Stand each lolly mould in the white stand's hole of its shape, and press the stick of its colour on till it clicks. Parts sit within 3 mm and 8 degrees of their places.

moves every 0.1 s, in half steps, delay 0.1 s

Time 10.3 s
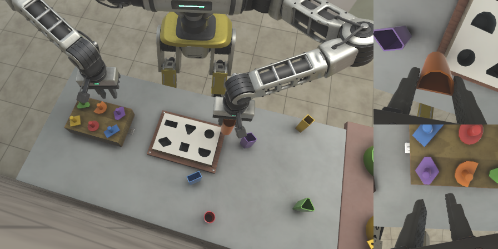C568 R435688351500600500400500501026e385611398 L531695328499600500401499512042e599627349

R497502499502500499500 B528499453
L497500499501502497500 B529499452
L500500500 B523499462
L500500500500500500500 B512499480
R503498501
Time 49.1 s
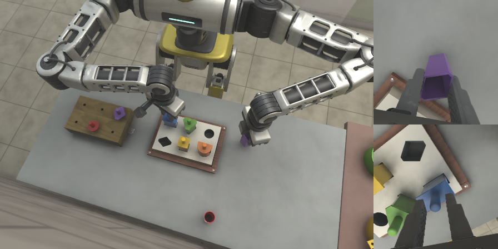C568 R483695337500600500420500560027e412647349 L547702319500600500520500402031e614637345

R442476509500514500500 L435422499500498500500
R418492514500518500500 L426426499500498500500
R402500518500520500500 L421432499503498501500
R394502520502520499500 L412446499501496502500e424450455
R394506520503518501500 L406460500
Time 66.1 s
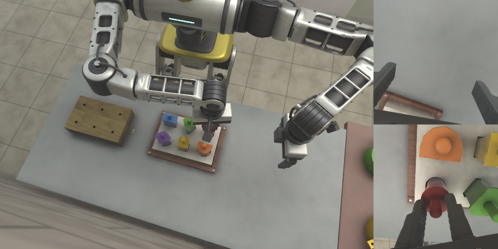C568 R517700327500600500400500495027e446642341 L567687305500600500491500400100e620637355

R489422501
R472424503
R450438507500500500540
R423462512500502500540 L500500500
R406484514501502502540
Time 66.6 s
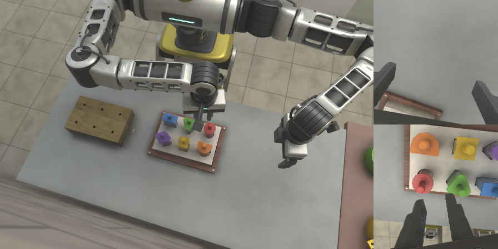C568 R509682328501600499400501495041e439633342 L567687305500600500491500400100e620637355

R403496513501502502540
R412500513502502499534
R436502510
R460502505501500502500
R481502503
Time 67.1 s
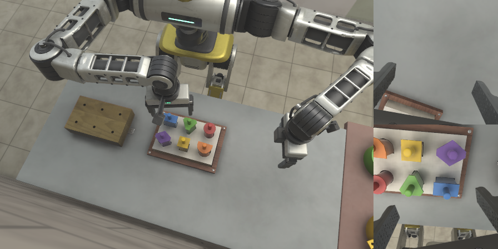C568 R486681331501600500400501497101e417634347 L567687305500600500491500400100e620637355

hold
hold
hold
hold
hold
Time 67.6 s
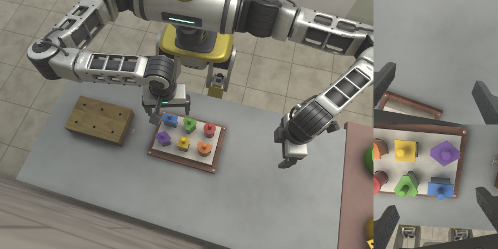C568 R485681332500600500400500497101e415634348 L567687305500600500491500400100e620637355

hold
hold
hold
hold
hold
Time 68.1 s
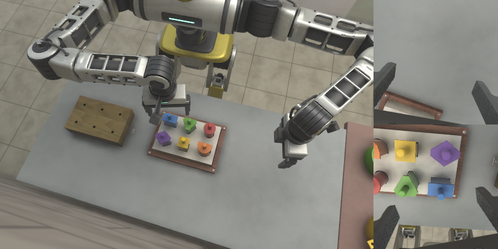C568 R485681332500600500400500497101e415634348 L567687305500600500491500400100e620637355

done
